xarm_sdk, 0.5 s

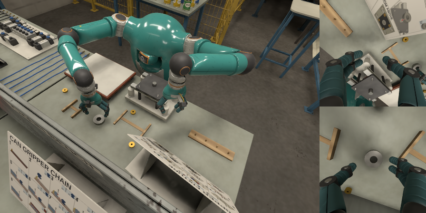R 572 -86 68, -1 -1 -100, -40 92 0, 76, tips 0 -48 145, 12 46 147, -12 46 147. L 490 263 211, 0 0 -100, 65 -76 0, 46, tips 0 32 145, 12 -31 146, -12 -31 147. Base. Camera 914 345 765, -59 -18 -79, -40 91 8
right.set_servo_cartesian([572.3, -86.3, 67.6, -179.8, -0.6, -156.5])
right.set_gripper_position(514)
right.move_thumb(0.0, -47.6, 145.3)
right.move_index(11.5, 45.7, 146.6)
right.move_middle(-11.5, 45.9, 146.6)
left.set_servo_cartesian([489.8, 263.3, 211.0, -180.0, 0.0, 40.8])
left.set_gripper_position(307)
left.move_thumb(0.0, 31.7, 145.2)
left.move_index(11.5, -30.9, 146.4)
left.move_middle(-11.5, -31.1, 146.5)
base.move(0.0, 0.0, 0.0)

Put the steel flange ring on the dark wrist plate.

right.set_servo_cartesian([573.3, -87.2, 51.5, -179.7, -0.2, -157.8])
right.set_gripper_position(518)
right.move_thumb(0.0, -48.1, 145.5)
right.move_index(11.5, 45.6, 146.4)
right.move_middle(-11.5, 46.3, 146.6)
left.set_servo_cartesian([489.7, 263.3, 211.1, -180.0, 0.0, 40.8])
left.set_gripper_position(308)
left.move_thumb(0.0, 31.8, 145.2)
left.move_index(11.5, -31.0, 146.4)
left.move_middle(-11.5, -31.2, 146.5)
base.move(0.0, -0.1, 0.0)
